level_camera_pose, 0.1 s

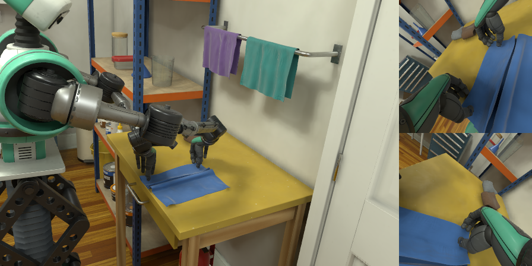R 36 635 1243, -1 100 2, -36 -2 93, 20, tips 15 29 125, 21 64 125, 4 64 125, -13 65 122, -28 67 109. L -134 636 1130, 1 100 2, -2 2 -100, 28, tips 15 -26 124, 21 -69 125, 4 -69 125, -12 -69 122, -28 -71 109. Base. Camera 1515, 3 38 92, 100 -7 0
R509659561499600502464498593020t500500500i500500500m500500500r500500500l500500500 L467659532501600502498502400028t500500500i500500500m500500500r500500500l500500500 B500500500

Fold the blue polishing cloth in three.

R509661561499600502464498593020 L467661532501600502498502400028r500499500
